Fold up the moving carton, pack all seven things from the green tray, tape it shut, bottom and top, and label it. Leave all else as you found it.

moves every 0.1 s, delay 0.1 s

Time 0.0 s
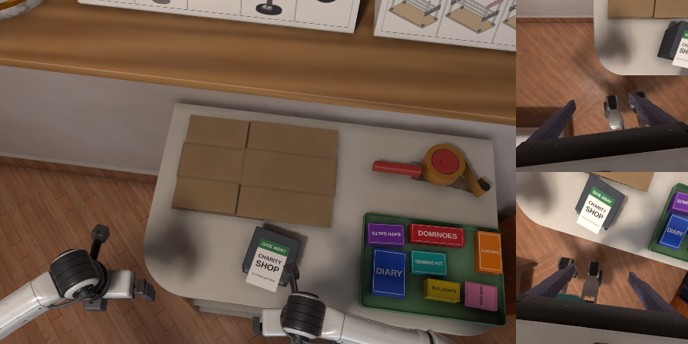C568 R518766269500600500600500501128e588711245 L426758285500600500600500501128e366705243

hold
R500498500 L500498500
R500492500e500492500 L500492500e500492500
R500484500e500484500 L500484500e500484500
R500478500e500479500 L500478500e500479500
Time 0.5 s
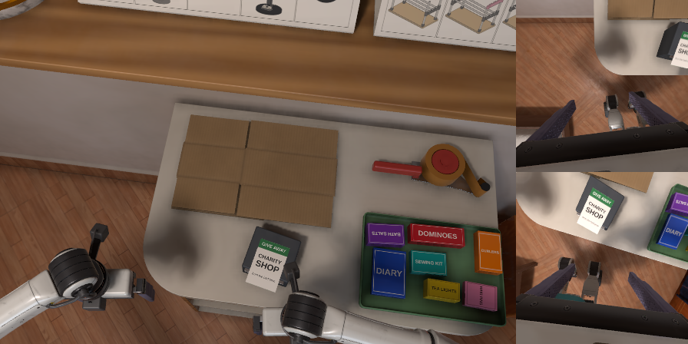C568 R518763269500600500600500501128e588710245 L426756285500600500600500501128e366703243

R500474500e499477500 L500474500e501478500
R500476500e499478500 L500476500e501478500
R500479500e500479500 L500479500e500479500
R500479500e500479500 L500479500e500479500
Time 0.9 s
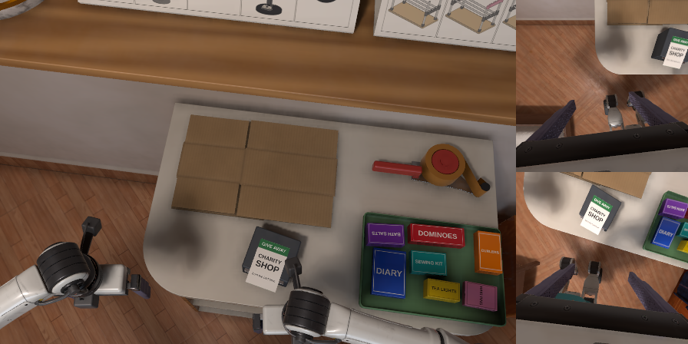C568 R518753269500600500600500501128e588700245 L426745285500600500600500501128e366694243

R500480500e500479500 L500480500e500479500
R500480500e500480500 L500480500e500479500
R500480500e500480500 L500480500e500480500
R500481500e500480500 L500481500e500480500
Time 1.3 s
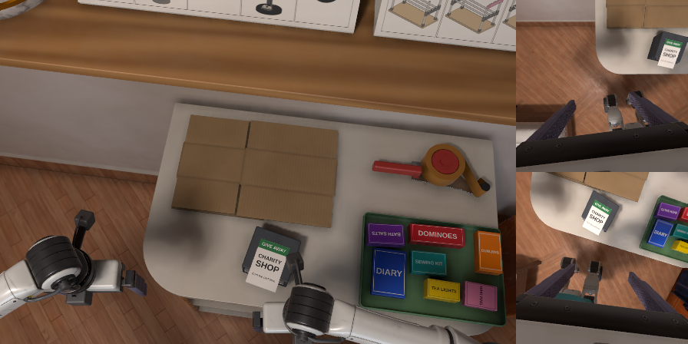C568 R518743269500600500600500501128e588691245 L426736285500600500600500501128e366685242

R500485500e501481500 L500485500e499481500
R500492500e501487501 L500492500e499487501
L500498500
R500500500
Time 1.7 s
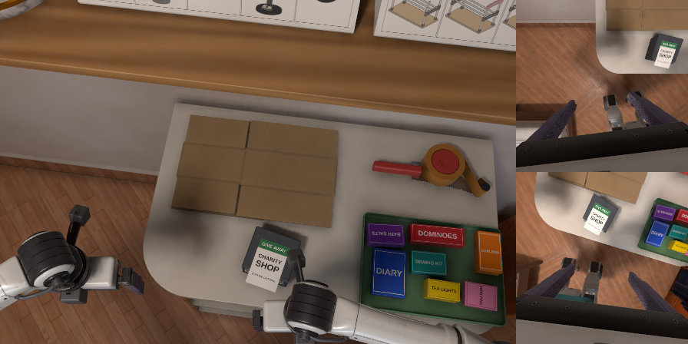C568 R518738269500600500600500501128e588684245 L426731285500600500600500501128e366677243

hold
hold
R498500499499501501500 L502499500500499499500
R490501496496507508500 L513502498498493491500
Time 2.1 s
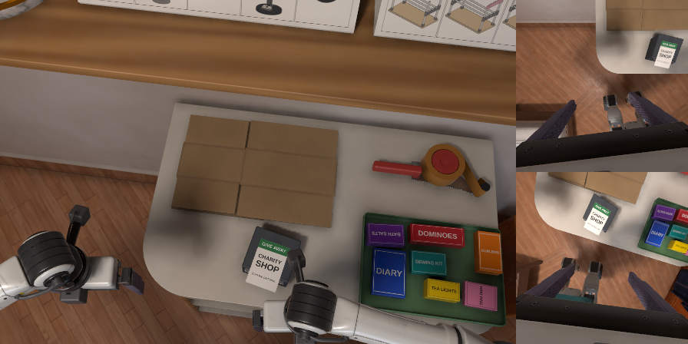C568 R518738269500600500600500501128e588684245 L426731285500600500600500502128e366677243

R478501491493514516500 L527504496496486482500
R464496487487523524500 L543500494492478473500
R452489485481529530500 L556492494487471466500e483520495
R449479489477532532500 L558482497482468463500e484519493
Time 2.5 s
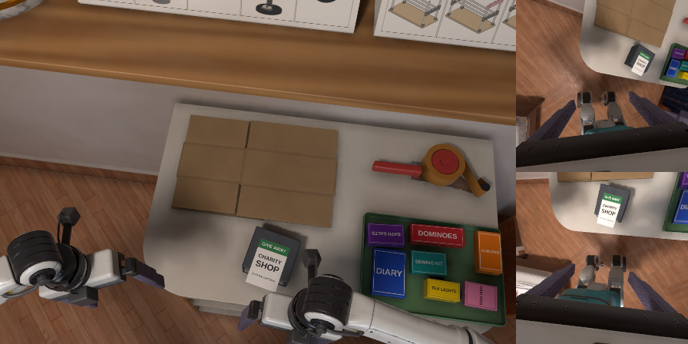C568 R506737265471595489593525473128e592688244 L441731283531595495592471528128e362682242

R452469494475533531500e517517486 L554472500479468464500e484519492
R457461501472533530500e515515486 L546463505476468466500e486518493
R463455508470532529500e513515487 L539457509473469466500e487517492
R470451515468530528500e511515489 L531454515470471467500e488516492
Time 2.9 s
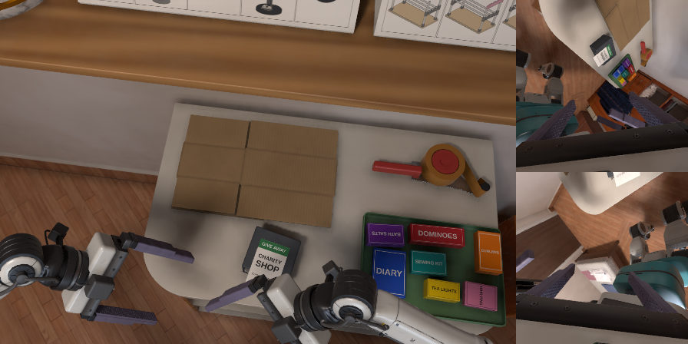C568 R486723263426565484551538423128e599696239 L463718284577564496544453576128e356689239

R477449521466528527500e510513490 L522452520468473468500e490514493
R485450528464527527500e508513491 L514453524467474469500
R492452533463525527500e507511491 L506455527465476469500
R499454538463523526500 L498459531464478469500
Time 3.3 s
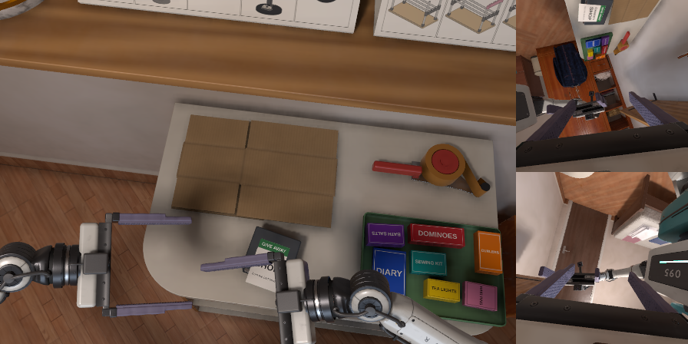C568 R477702274403524497503500400128e603701234 L472698293597523511491490599128e351695236

R505459543462522526500 L492463535463480469500
R512465546461521526500 L487469537462481470500
R517472548461519526500 L482476539462482470500
R522480549461518527500 L477485539462483469500
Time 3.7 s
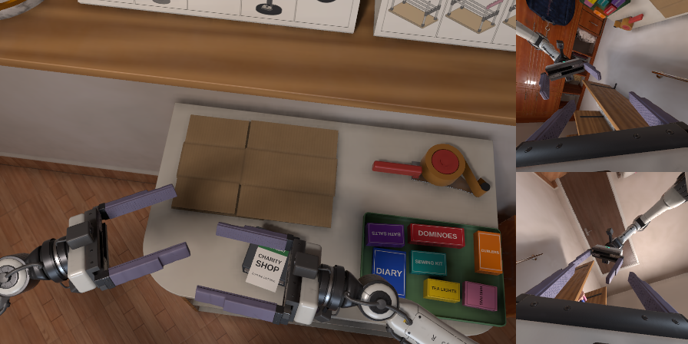C568 R480685292404492525484442420128e605705232 L467683308593493537473553580128e349699235

R525489550460518527500 L474494540462484469500
R527499549460517527500 L472503538462485469500
R528507547460516528500 L470511536462485469500
R530518544460516528500 L470521533462484469500
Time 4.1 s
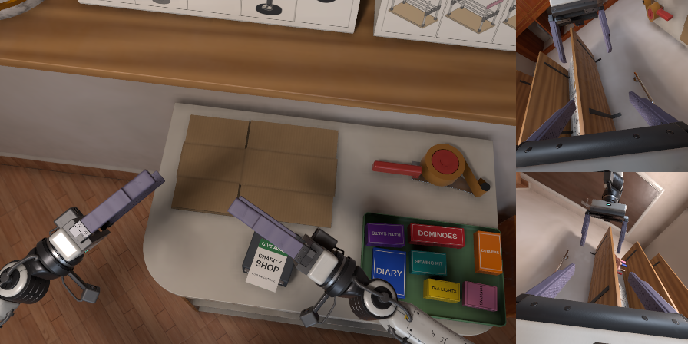C568 R492682314421481558503404472128e605710232 L456682325574483565496595530128e348707236

R530527540461517527500 L470530529462484469500
R530536534461518527500 L471539523462483469500
R528544528461519527500 L471547518462482470500
R527553520461520526500 L474555510462480471500
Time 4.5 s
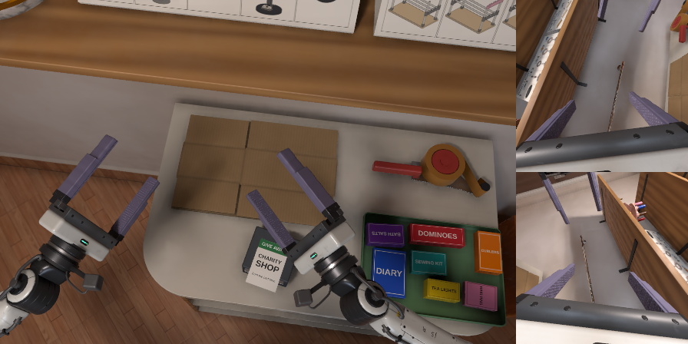C568 R504695330445496583543413524128e604717236 L443697336550499586540589477128e348717238

R526560512461521525500 L475561502462479472500
R524566502461522524500e495502509 L476565491463477474500
R522568492462524522500 L477566482464476476500
R520567481464525518500 L480566473465475480500e505502507
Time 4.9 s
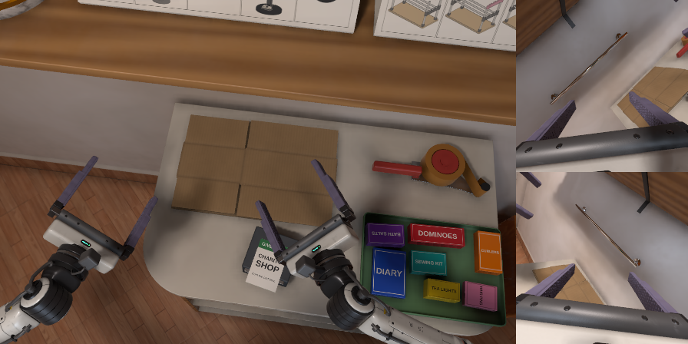C568 R515722333468531590580459543128e602720240 L433724335528534590580543459128e350721240

R519566472465525514500 L480563466467474483500e504500506
R519561463467526511500 L481557458469474487500
R518554458469525508500 L482552454471475490500
R515540463476520504500 L485538460477480494500
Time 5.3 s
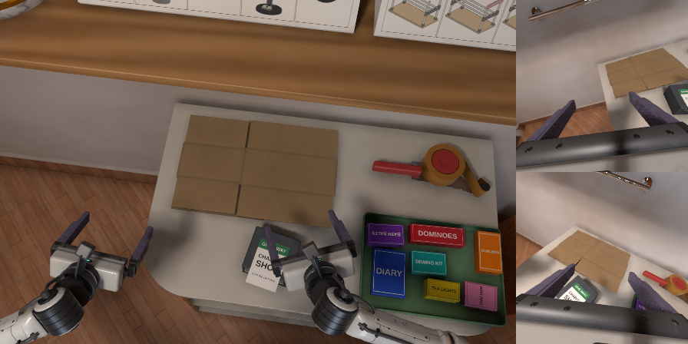C568 R523750320489569572598495519128e599722244 L424750319509569572598506483128e351723242

R512526472483514501500 L488525471484486498500
R507513484491508500500 L494513484491492500500
R503505494496503500500 L498505493496497500500
L499501498
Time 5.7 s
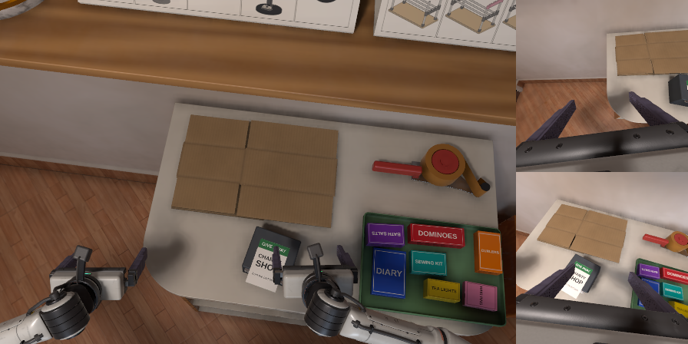C568 R527759309499582557600500501128e597723247 L420759308499582557600500501128e353724244

R500500500
hold
hold
B499500497
B494500488
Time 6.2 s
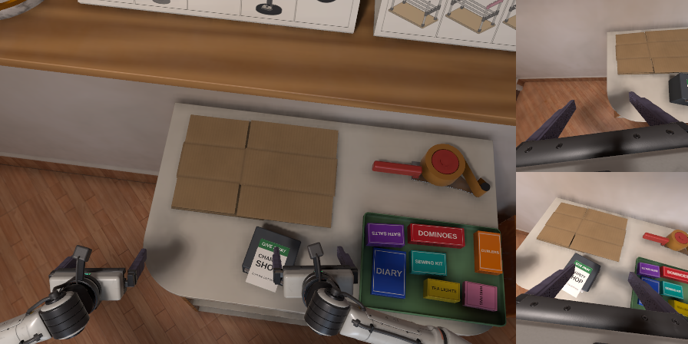C568 R528760309499583556600500501128e597723247 L420760308500583556600500501128e353724244

B487500475
L502499499 B481501462
B476501451
R501500499 B471501442
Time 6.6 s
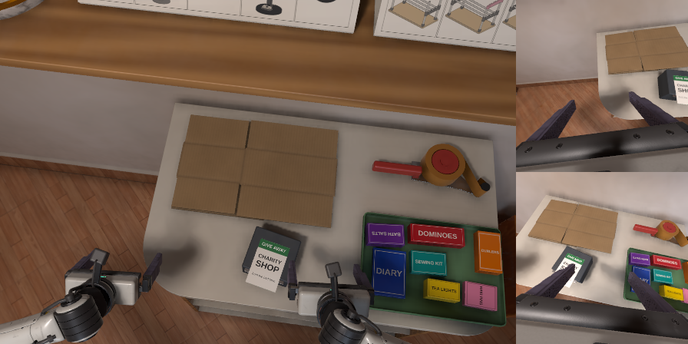C568 R538760298504583556600500492128e600723234 L431759307505583556600500492128e357724247

R501500499500501500500 L500500500 B467502434
B464503429
L500500500 B463503426
B463502425
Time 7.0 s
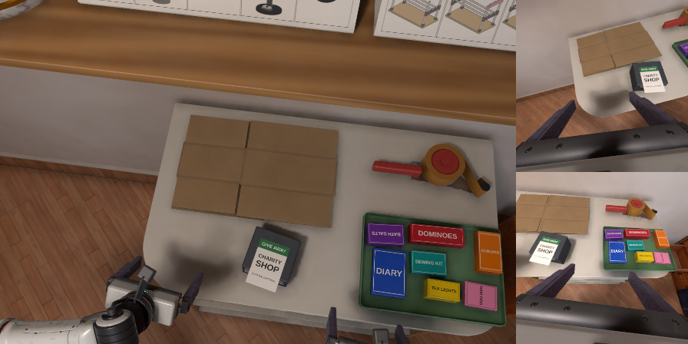C568 R558760268516583554596500472128e606723194 L455760298516583554596500472128e370724256

B464502427
B466502432
B469502438
B474502446
